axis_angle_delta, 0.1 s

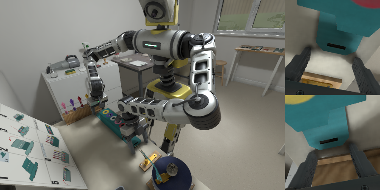R 354 -242 796, 0 -30 -95, 100 1 0, 55. L 349 146 795, 0 29 -96, -100 -1 0, 71. Base. Camera 601 463 1294, -58 -64 -50, -72 69 -4

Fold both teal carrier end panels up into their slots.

right position: 0.0 0.0 0.0; gripper: 3.0
left gripper: 3.1
